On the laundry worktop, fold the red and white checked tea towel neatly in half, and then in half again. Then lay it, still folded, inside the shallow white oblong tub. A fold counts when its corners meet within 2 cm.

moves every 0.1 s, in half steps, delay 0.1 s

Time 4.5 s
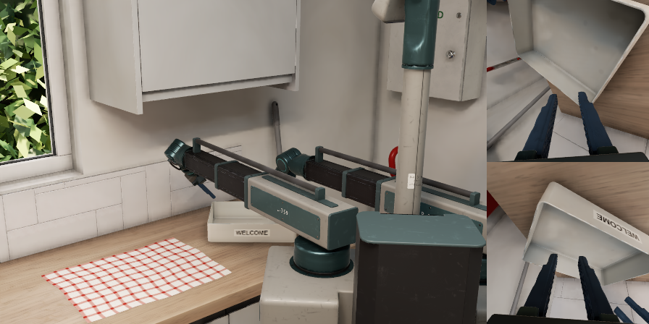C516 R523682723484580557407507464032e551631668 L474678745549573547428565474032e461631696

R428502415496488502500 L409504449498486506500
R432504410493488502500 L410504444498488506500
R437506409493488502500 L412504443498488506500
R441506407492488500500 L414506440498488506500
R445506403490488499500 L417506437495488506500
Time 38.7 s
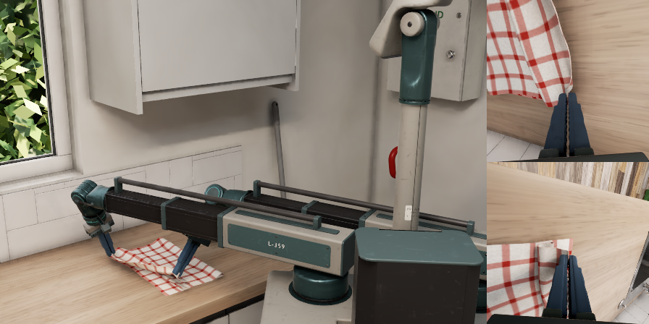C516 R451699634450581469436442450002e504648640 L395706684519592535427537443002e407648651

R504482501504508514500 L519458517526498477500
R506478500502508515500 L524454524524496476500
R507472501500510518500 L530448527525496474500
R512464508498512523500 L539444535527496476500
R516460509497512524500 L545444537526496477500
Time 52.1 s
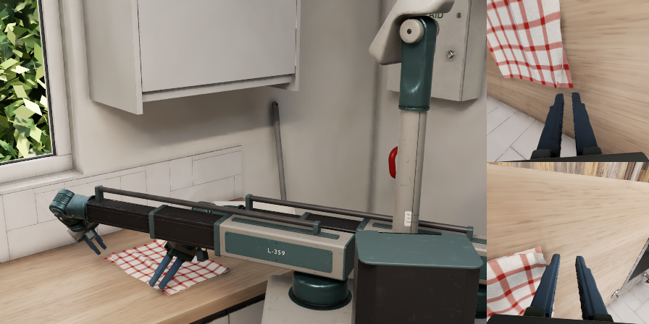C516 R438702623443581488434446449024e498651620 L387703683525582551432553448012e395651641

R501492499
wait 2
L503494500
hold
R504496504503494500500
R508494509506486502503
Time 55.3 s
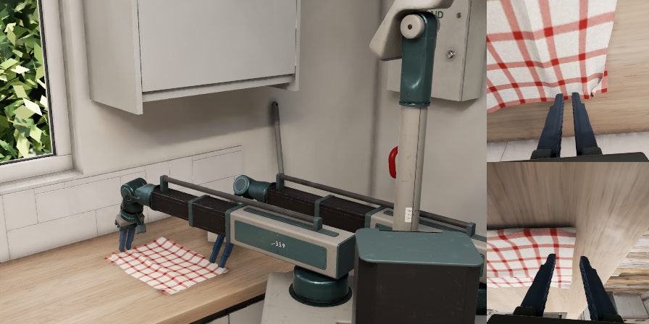C516 R480704658462586466563496422037e522649662 L403707693476592531421500439012e439649658

L494510495485500487500
R501498499 L481510488485500490500
L471504482490500494500
L466498478
L463496478
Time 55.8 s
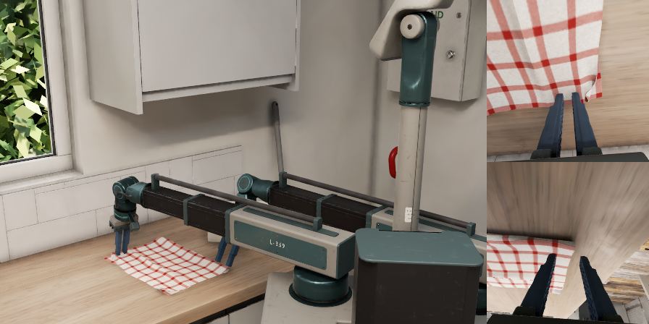C516 R483704661465587466570500429037e524649665 L399710691483596522421500439012e431649662

L465496479
L465496479
L463496478
L465494477
L472494480500500500500
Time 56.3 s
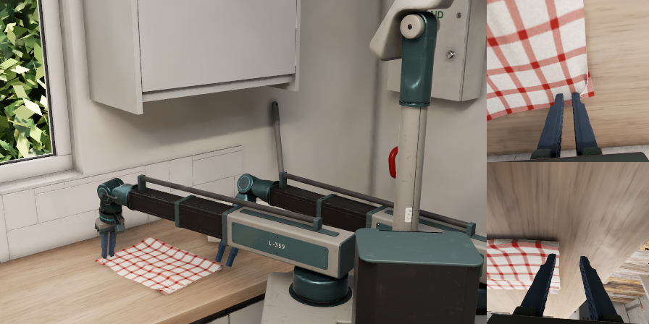C516 R483704661465587466570500428037e524649665 L390710686484596521421500439012e421649658

L479494484
L490494491
hold
hold
L504496498496500502500
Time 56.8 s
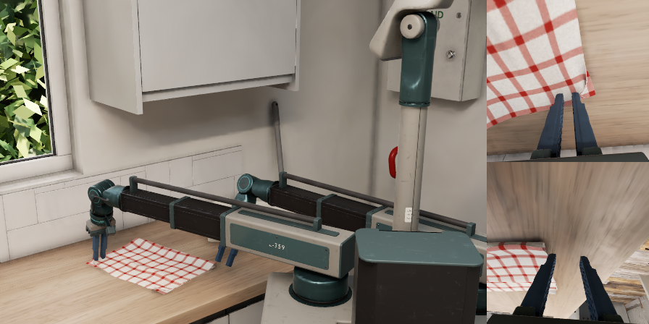C516 R483704661465587466570500428037e524649665 L385710683484596521421500439012e417649655

L504498498490500502500
L504500498489500501500
L503498500490500499508
L501498499493500499500
hold
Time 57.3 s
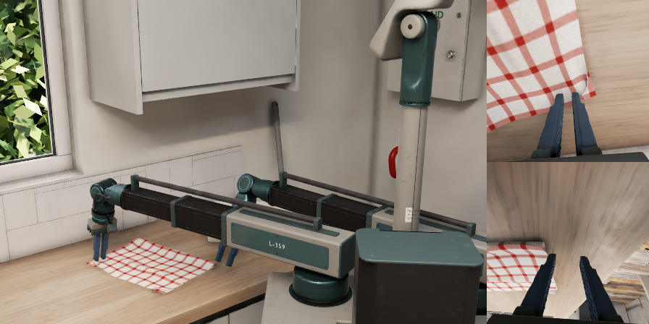C516 R483704661465587466570500428037e524649665 L385711682483597515421496439012e417649659

hold
L503498500500500500508
L501498499
L497498497500500500509
L494498495
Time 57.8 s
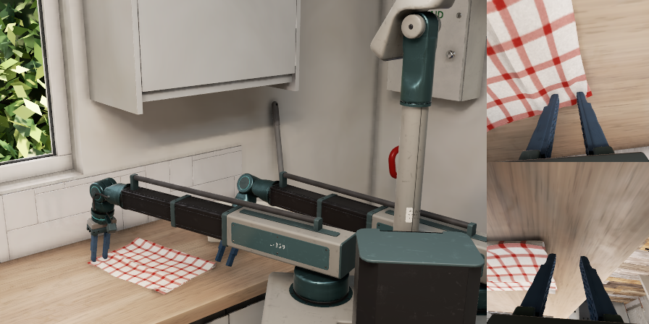C516 R483704661465587466570500428037e524649665 L385711682484598514421495439027e416649659

L494498495500502503508
L493496493
L494498495500500503509
L493496493
L494496495500500503506
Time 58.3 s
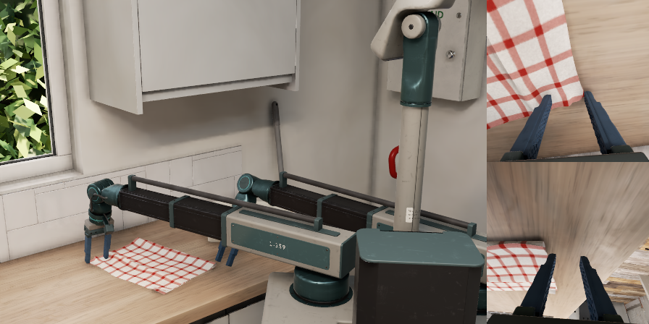C516 R483704661465587466570500428037e524649665 L383711680484597515421496439052e415649658

L493496493
L493496493
L491496492
L491496492
L493496493
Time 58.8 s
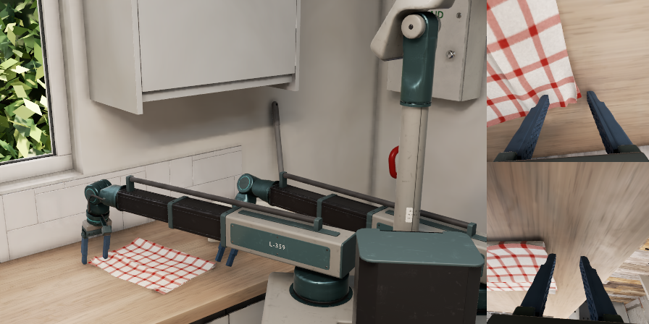C516 R483704661465587466570500428037e524649665 L382711680484597516421497439058e414649656

hold
hold
hold
L498492496502500510500
L498486496509500516500
L500476497517500523500
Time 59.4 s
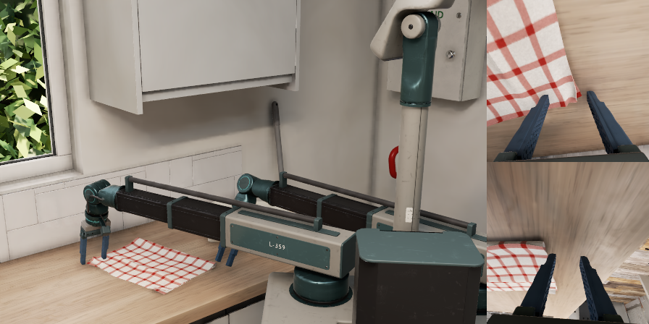C516 R483704661465587466570500428037e524649665 L381710679482597517421496439058e414649655

L503466497520500529497
R500496500500498500500 L508468491512506529500
R499496501 L512476484497514527495
R495496503500498500500 L517484478484518524500
R495496503500496500500 L522488472479520521493
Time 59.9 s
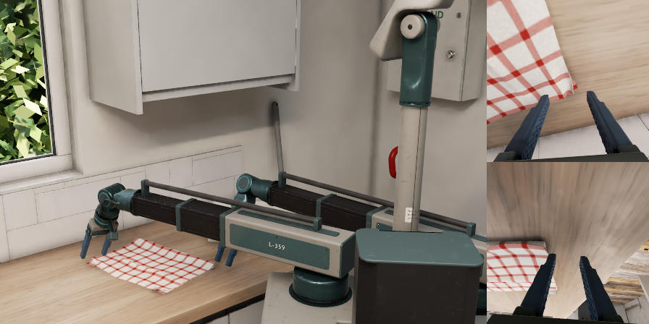C516 R483704661465587465570500429037e523649665 L382705678462588527420483442057e427649647

R493496505 L524490467474522520500
R493496505500496500500 L526492464471520517500
R495496503 L529492461468520515500
R495496503500496500500 L532492458468520512495
R495498503 L533492457469520510500
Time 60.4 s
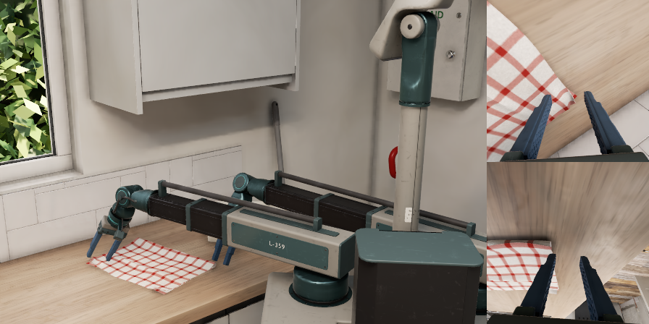C516 R481704663466587464573500431037e521649667 L388704669451586514416458465050e440649646

R495498503500496500500 L537494455468520506497
R495496503 L540494455466518505500
R492496503500496500500 L544494454466518502500
R493496505 L548496452466518499500
R495496503501496501500 L551498452467520495495
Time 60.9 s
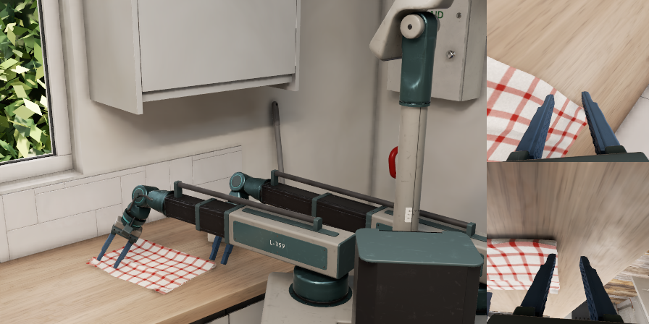C516 R479704664468587463575499434037e518649669 L398703658448585498415448495042e451649644

R495496503 L555498453467520492500
R495496503500496500500 L558498453468518491500
R495496503 L562498454468518488500
R493498505500496500500 L564500455469520486500
R495496503 L567500455472520483500
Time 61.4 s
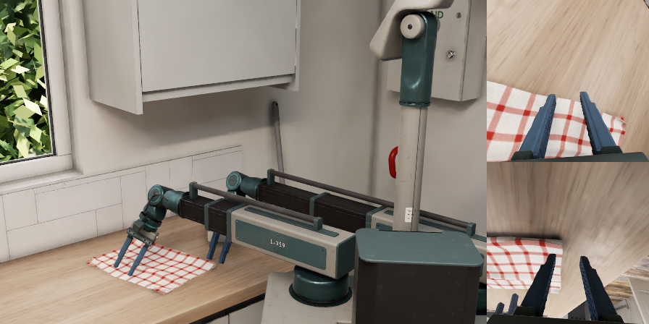C516 R477704665469587462577500436037e515649671 L412704646453586481413457525037e462649641

R495496503500496500500 L570500458473520482500
R495496503 L573502460475520477500
R493496505500496500500 L574502462476520476500
R493496505 L576502463480522474500
R495496503500496500500 L576502466482522476500
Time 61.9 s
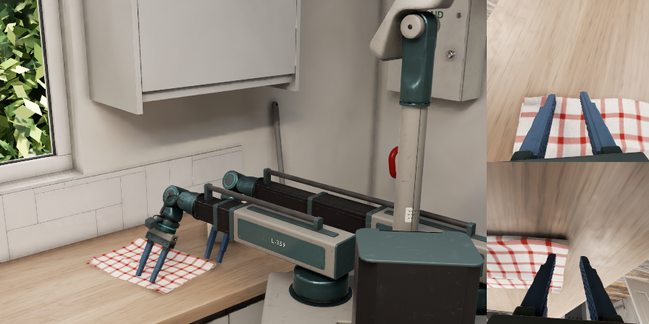C516 R475704667470587461579499439037e512649674 L432705635465588468415485551037e475649637

R496496502 L559500475488516481500
L537498485492510488500
R500498500 L517498493
L505498497500500497500
hold
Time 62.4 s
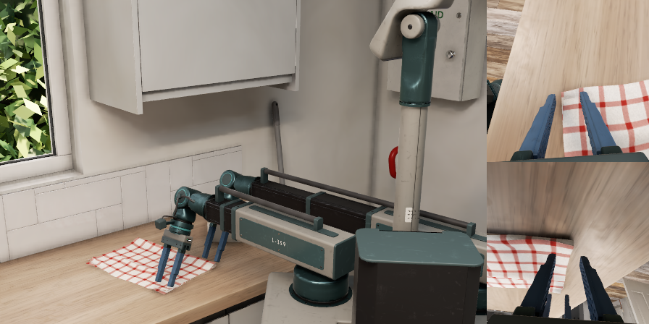C516 R474704667471587460580499440037e511649675 L443705631472589464420500560037e479649635

L501496499
hold
R501500499 L501498499500500500500
R501502499 L501502499
hold
hold
